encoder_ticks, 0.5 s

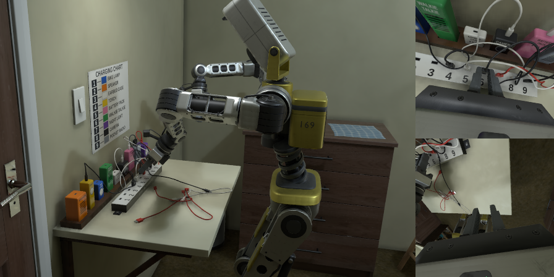R joints 121 75 -121 106 118 -83 26, 377 -313 213, -10 34 -93, 0 -94 -35, 25. L joints 94 -1 -125 85 51 -60 110, 532 -34 67, 64 0 -76, 1 -100 1, 15. Torso joints 427. Base. Camera -22 1434 672, 19 -94 -29, -98 -21 3
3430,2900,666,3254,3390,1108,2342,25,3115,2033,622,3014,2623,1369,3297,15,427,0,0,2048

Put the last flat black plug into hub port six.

3429,2900,666,3254,3389,1108,2342,25,3110,2030,618,3014,2612,1367,3306,0,426,0,0,2048
